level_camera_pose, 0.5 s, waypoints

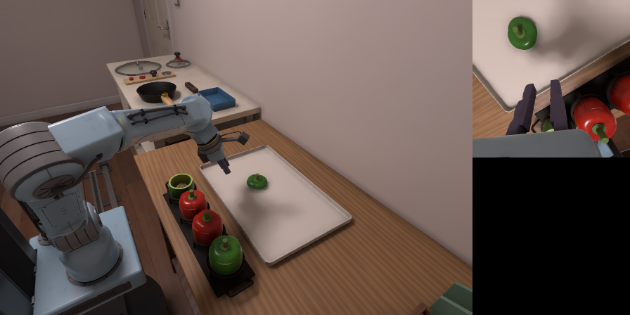R -30 461 576, 41 91 5, 12 0 -99, 22. Camera 587, 0 59 81, 100 0 0
R492615394541591505512500401022

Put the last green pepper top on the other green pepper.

R514630409541591506514501401022
